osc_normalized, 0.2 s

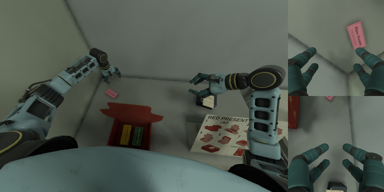R 444 -195 1119, 35 55 -75, 91 0 42, 26, tips 19 -21 131, 19 21 131, -19 21 131, -19 -21 131. L 582 308 958, 20 -3 -98, -63 76 -15, 75, tips 19 46 131, 19 -46 131, -19 -46 131, -19 46 131. Base. Head 8 58. Camera 121 10 1497, 53 7 -85, 14 -99 0

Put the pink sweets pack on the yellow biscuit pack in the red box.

[0.003, -0.001, -0.001, 0.000, 0.000, 0.000, 0.52, 0.000, 0.000, 0.000, 0.000, 0.000, 0.000, 0.000, 0.000, 0.000, 0.000, 0.000, 0.000, -0.020, 0.030, -0.066, 0.010, 0.029, 0.070, -0.36, 0.000, 0.000, 0.000, 0.000, 0.000, 0.000, 0.000, 0.000, 0.000, 0.000, 0.000, 0.000, 0.000, 0.000, 0.000, 0.000, 0.000]
